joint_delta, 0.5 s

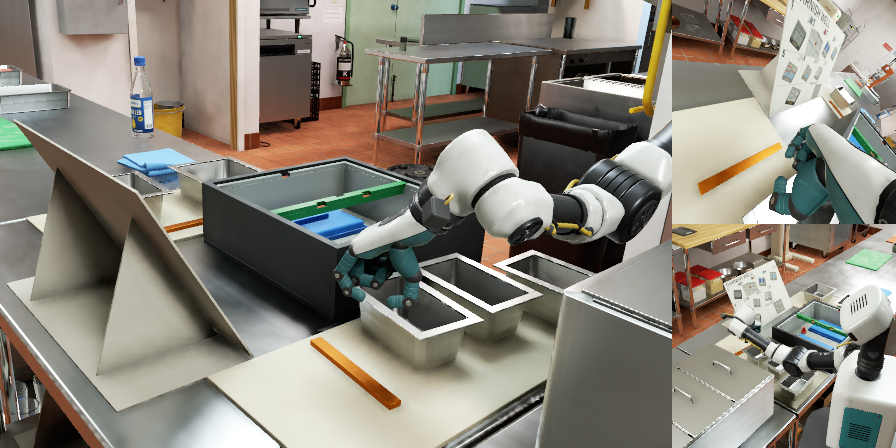R joints 47 25 57 -17 -90 64, 550 -551 994, 0 1 -100, 13 -99 -1, 16, tips 17 25 106, 17 69 107, 6 43 75, -10 40 66, -21 39 60. Torso joints 398. Base. Camera 1256 -230 1395, -82 -45 -35, -49 87 4

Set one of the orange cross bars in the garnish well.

R535520425588656301501t500500500i500500500m500500500r500500500l501500500 B500500500
